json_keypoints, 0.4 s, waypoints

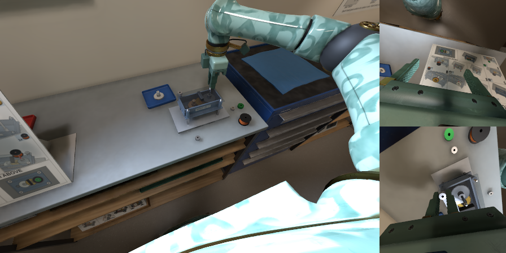R 554 -263 926, 0 0 -100, -98 20 0, 17. L 402 337 1106, 0 -1 -100, 1 100 -1, 110. Base. Head -21 55. Camera 168 -26 1278, 53 -20 -82, -36 -93 0
{"right": {"points": [553.7, -263.0, 1045.8, 571.7, -266.7, 925.8, 535.7, -259.5, 925.8]}, "left": {"points": [401.7, 337.9, 1225.7, 402.4, 401.8, 1105.2, 401.3, 271.8, 1106.3]}, "base": [0.0, 0.0, 0.000], "head": [-0.367, 0.963]}

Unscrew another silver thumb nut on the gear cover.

{"right": {"points": [554.2, -263.1, 1045.2, 564.4, -253.0, 925.2, 544.0, -273.2, 925.2]}, "left": {"points": [402.0, 337.8, 1225.6, 402.6, 401.8, 1105.1, 401.5, 271.8, 1106.1]}, "base": [0.2, 0.2, 0.000]}
